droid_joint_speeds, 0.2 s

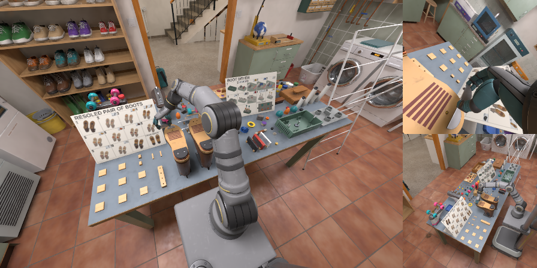R joints 8 34 14 76 33 71 -97, 525 130 237, 0 3 -100, 1 100 3, 37, tips 13 14 104, 17 65 105, 3 61 105. Torso joints 572. Base. Head -22 50. Camera 11 130 740, 60 -24 -77, -37 -93 0

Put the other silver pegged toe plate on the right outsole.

[0.40, 0.17, -0.09, -0.31, -0.05, 0.42, -0.33, 0.73, 0.000, 0.000, 0.000, 0.000, 0.000, 0.000, 0.000, 0.000, 0.000, 0.000, 0.000, 0.000, 0.00, 0.00, 0.00]
